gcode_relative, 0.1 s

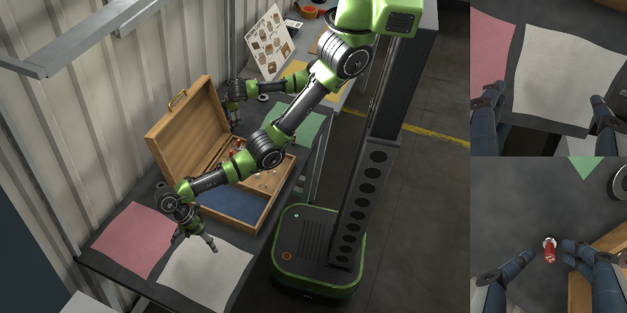R 522 -102 58, 0 0 -100, -71 71 0, 40, tips 0 -29 145, 12 28 146, -12 28 146. L 442 594 105, 0 0 -100, -100 0 0, 126, tips 0 75 145, 12 -74 147, -12 -74 147. Base. Camera 84 1294 1357, 20 -66 -73, -96 -29 0

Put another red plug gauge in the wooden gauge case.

T1 G91 G1 X0.0 Y0.0 Z0.0 A0.0 B0.0 C0.0 S35.2
T1 M100 (thumb) 0.0 4.9 0.2
T1 M100 (index) 0.0 -5.1 0.1
T1 M100 (middle) 0.0 -3.8 0.0
